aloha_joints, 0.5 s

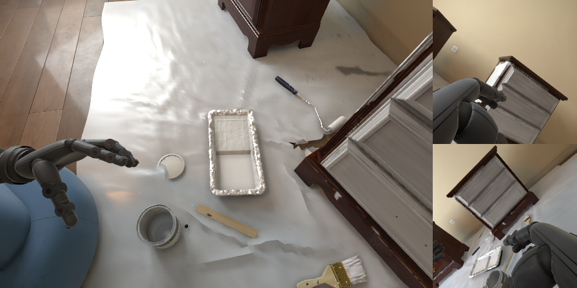R joints 51 43 -79 81 -17 40 132, 431 -79 373, -55 81 -20, 84 53 -14, 96, tips 17 -13 122, 29 106 124, 6 107 125, -18 107 121. L joints -28 5 -8 103 49 60 34, 344 315 433, 98 -6 -17, -11 -95 -28, 96, tips 17 13 122, 29 -106 123, 6 -107 125, -18 -107 121. Torso joints 16. Camera 552 329 761, -26 43 -87, 83 56 3
[-0.485, 0.096, -0.141, 1.795, 0.851, 1.039, 0.600, 1.00, 0.017, 0.013, 0.122, 0.029, -0.106, 0.123, 0.006, -0.107, 0.125, -0.018, -0.107, 0.121, 0.891, 0.751, -1.387, 1.405, -0.305, 0.700, 2.300, 1.00, 0.017, -0.013, 0.122, 0.029, 0.106, 0.124, 0.006, 0.107, 0.125, -0.018, 0.107, 0.121, 0.016]

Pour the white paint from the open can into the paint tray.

[-0.489, 0.073, -0.119, 1.803, 0.816, 1.029, 0.626, 1.00, 0.017, 0.013, 0.122, 0.029, -0.106, 0.124, 0.006, -0.107, 0.125, -0.018, -0.107, 0.121, 0.916, 0.769, -1.411, 1.435, -0.277, 0.683, 2.281, 1.00, 0.017, -0.013, 0.122, 0.029, 0.106, 0.124, 0.006, 0.107, 0.125, -0.018, 0.107, 0.121, 0.009]
